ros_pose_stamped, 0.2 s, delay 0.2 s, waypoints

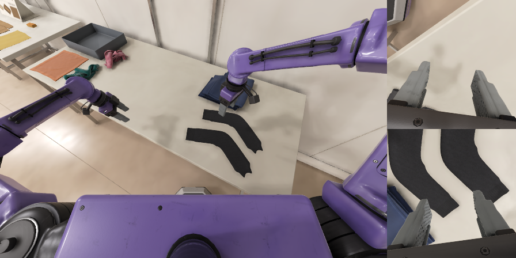R 480 -145 1032, 0 0 -100, -72 69 0, 60. L 518 350 936, 10 -36 -93, 96 27 0, 60. Base. Head 0 60. Camera 118 0 1482, 50 0 -87, 0 -100 0
right_pose: {position: {x: 0.4804, y: -0.1448, z: 1.0324}, orientation: {x: -0.394, y: 0.919, z: 0.000, w: 0.001}}
right_gripper: {position: 0.0601}
left_pose: {position: {x: 0.5183, y: 0.3500, z: 0.9360}, orientation: {x: 0.591, y: 0.784, z: -0.114, w: 0.153}}
left_gripper: {position: 0.0598}
base: {forward: 0.0000, left: 0.0000, turn_left: 0.000}
head: {pan: 0.000, tilt: 1.049}

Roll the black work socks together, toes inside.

right_pose: {position: {x: 0.4800, y: -0.1446, z: 1.0324}, orientation: {x: -0.390, y: 0.921, z: -0.001, w: -0.001}}
left_pose: {position: {x: 0.5184, y: 0.3493, z: 0.9358}, orientation: {x: 0.588, y: 0.787, z: -0.113, w: 0.150}}
base: {forward: -0.0164, left: 0.0018, turn_left: -0.241}
head: {pan: 0.000, tilt: 1.038}
